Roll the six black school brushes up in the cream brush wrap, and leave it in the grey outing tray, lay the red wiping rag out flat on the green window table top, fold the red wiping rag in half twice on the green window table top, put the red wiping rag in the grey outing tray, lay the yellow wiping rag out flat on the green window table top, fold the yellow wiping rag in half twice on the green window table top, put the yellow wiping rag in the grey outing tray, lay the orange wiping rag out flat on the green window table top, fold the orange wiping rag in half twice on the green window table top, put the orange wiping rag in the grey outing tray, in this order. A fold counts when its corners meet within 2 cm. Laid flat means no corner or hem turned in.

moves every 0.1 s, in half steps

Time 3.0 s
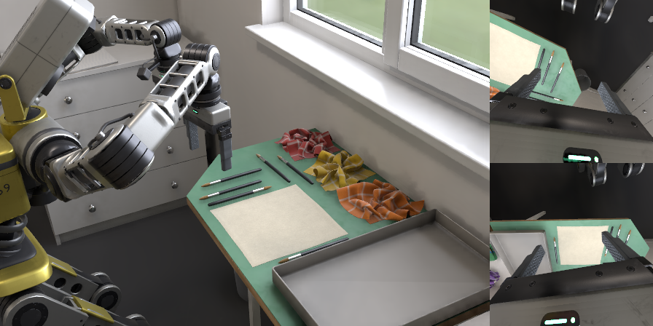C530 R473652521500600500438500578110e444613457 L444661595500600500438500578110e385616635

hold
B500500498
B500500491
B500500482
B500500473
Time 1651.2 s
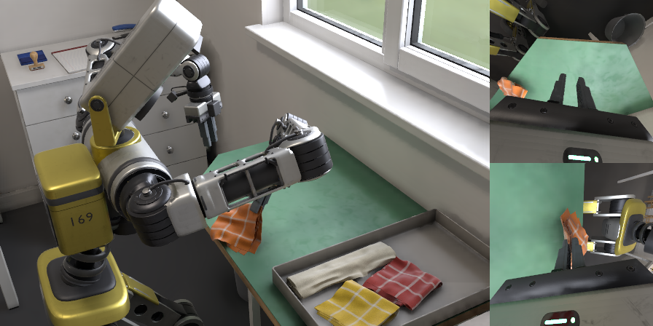C530 R495702541457581461439442446004e521636493 L464689608511599492548501588022e391634640

R530526525497500503500
R530526525496500505500
R528524524497500503500
R523524520497500501500
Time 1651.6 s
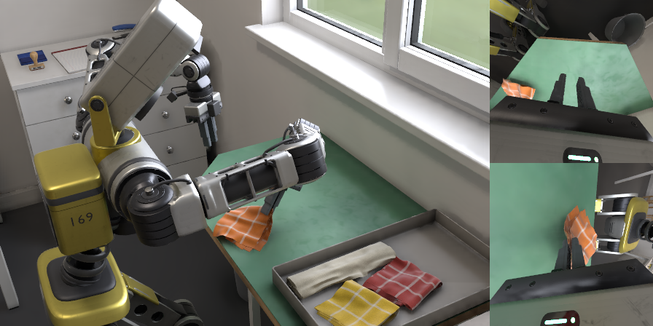C530 R502707547454579459441439448004e519643500 L464689608511599492548501588022e391634640

R521522518497500501500
R521520518499500502500
R519520517499500502500
R518520517
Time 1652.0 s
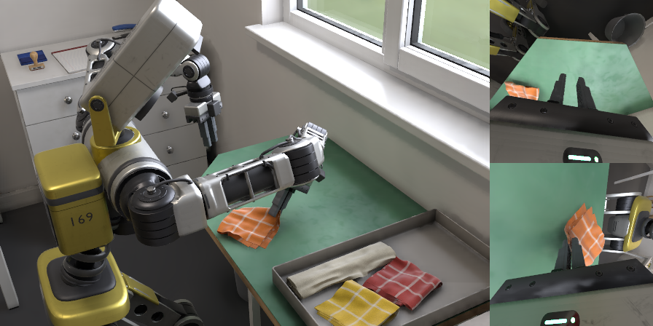C530 R506712550453578458442437448004e517648506 L464689608511599492548501588022e391634640

R518520515497500501500
R516518514
R513516513
R508508507500500500500
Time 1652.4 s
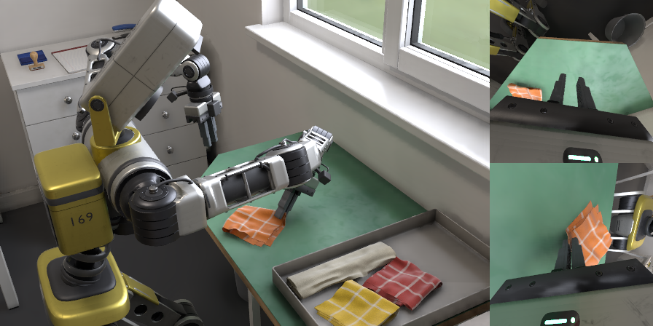C530 R509715553452577458442436449005e513652511 L464689608511599492548501588022e391634640

hold
R502500501
hold
hold
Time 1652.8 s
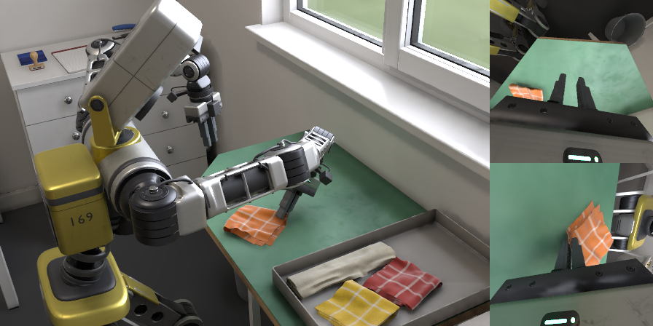C530 R510716554452577457442436449005e513653512 L464689608511599492548501588022e391634640

R500500500500500500509
hold
hold
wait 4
R501498503
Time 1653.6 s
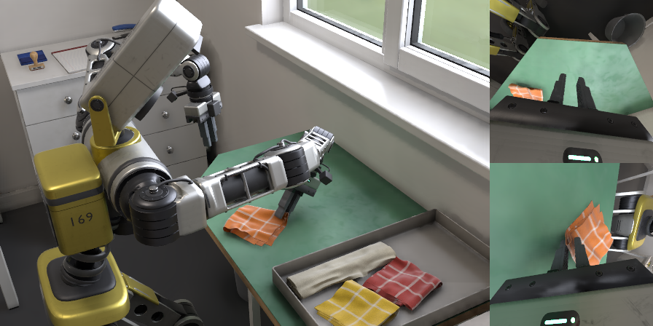C530 R510716554452577457442436449013e513653512 L464689608511599492548501588022e391634640

R503494503
R505492504
R505492504
R503494503
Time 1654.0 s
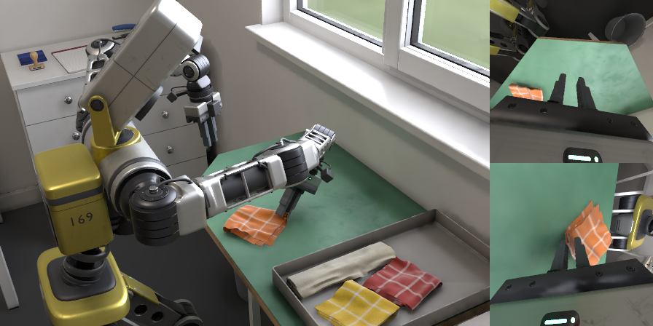C530 R511714555452577457442436449014e512653513 L464689608511599492548501588022e391634640

R503496503
hold
hold
R500500500
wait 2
R502500501
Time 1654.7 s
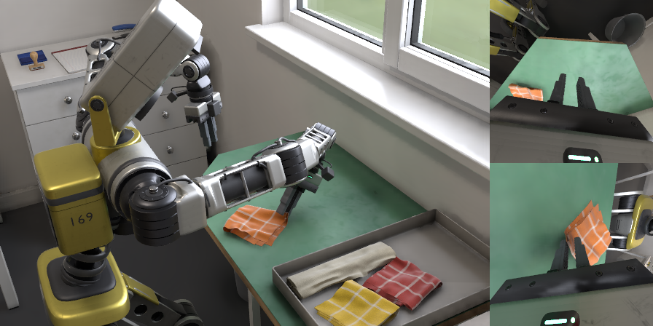C530 R511714555452577457442436449014e512653514 L464689608511599492548501588022e391634640

R503500503500500500486
hold
hold
hold
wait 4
